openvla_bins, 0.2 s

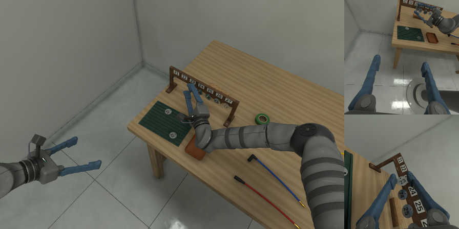R 75 -107 916, -22 -82 54, 31 -58 -75, 31. L -301 132 721, 54 -13 83, 75 52 -40, 124. Camera 829, 0 -56 -83

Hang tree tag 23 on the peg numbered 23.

130 126 131 128 128 128 58 128 128 128 128 128 128 255
